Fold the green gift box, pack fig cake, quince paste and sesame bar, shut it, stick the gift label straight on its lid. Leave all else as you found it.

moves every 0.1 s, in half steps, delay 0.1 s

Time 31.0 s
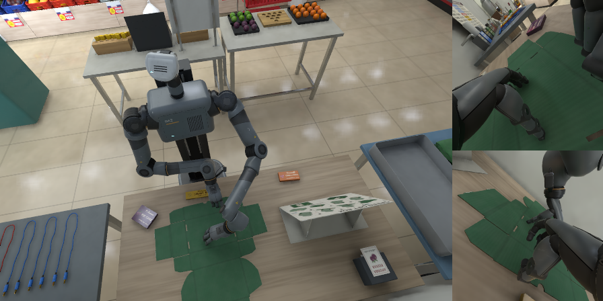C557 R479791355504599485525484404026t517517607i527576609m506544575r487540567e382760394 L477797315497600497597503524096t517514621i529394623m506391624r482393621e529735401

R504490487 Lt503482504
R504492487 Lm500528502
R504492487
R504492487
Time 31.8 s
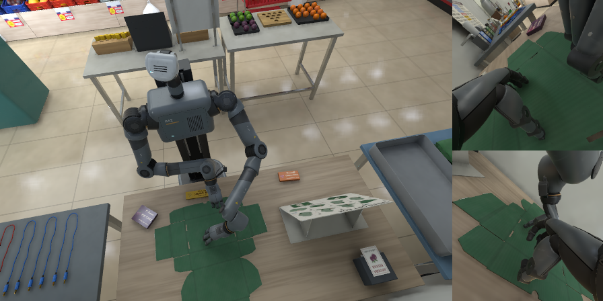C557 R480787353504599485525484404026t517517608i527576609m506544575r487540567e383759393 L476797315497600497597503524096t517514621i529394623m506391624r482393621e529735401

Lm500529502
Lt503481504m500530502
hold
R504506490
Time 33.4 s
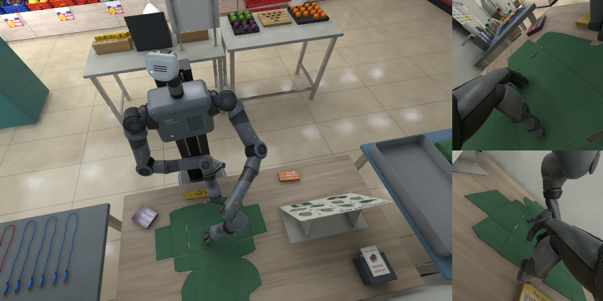C557 R478791361504599485525484404026t517517608i527576609m506544575r487540567e380760396 L476797315497600497597504524096t517512622i529394623m506394624r482393621e529735401

R501542501 Lt502484504
Lt502485504
Lm500528502
L513546507t502485503
Lt502486503
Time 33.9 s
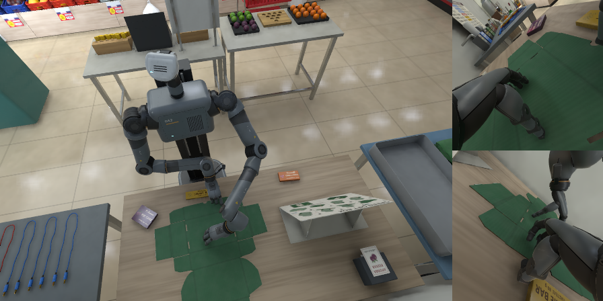C557 R477798362504599485525484404026t517517608i527576609m506544575r487540567e379761398 L476797315497600497597504524096t517513622i529394623m506394624r482393621e529735401

Lm500527502
R503506494 Lt502485504
R504512490 Lm500526502
R507514487
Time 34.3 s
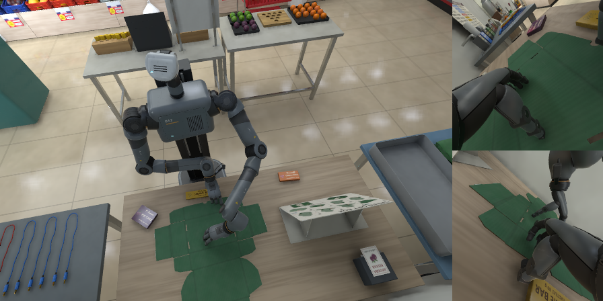C557 R477798362504599485525484404026t517517608i527576609m506544575r487540567e379761398 L476797315497600497597504524096t517513622i529394623m506395625r482393621e529735401

hold
Lm500525503
R501504493
hold
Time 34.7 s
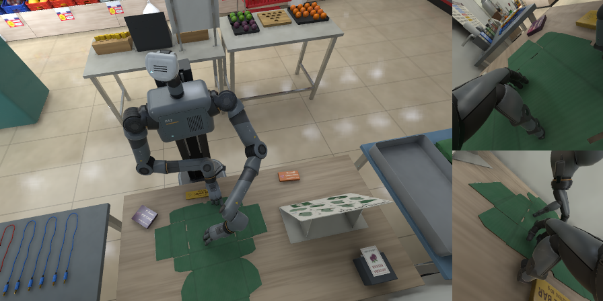C557 R478799361504599485525484404026t517517608i527576609m506544575r487540567e380761398 L476797315497600497597504524096t517513622i529394623m506395625r482393621e529735401

R503506491 Lm500524502
R504510490
R504512484
R504510482 Lm500523502
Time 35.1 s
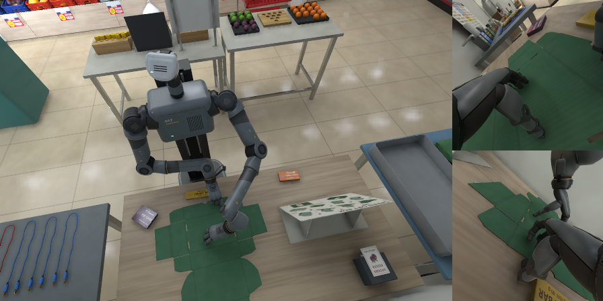C557 R478800361504599485525484404026t517517607i527576609m506544575r487540567e380761398 L476797315497600497597504524096t517513622i529394623m506394625r482393621e529735401

R505510480
R504510482
R502510483 Lm500522502
hold
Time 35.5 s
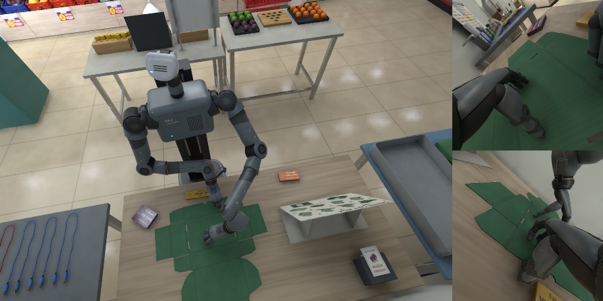C557 R479800359504599485525485404027t517516607i527576609m506544575r487540567e381760397 L476797315497600496597504524096t517512622i529394623m506394625r482393621e529735401

hold
R502508486 Lt503487504
R502506483 Lm500521502
R501504484t501502500
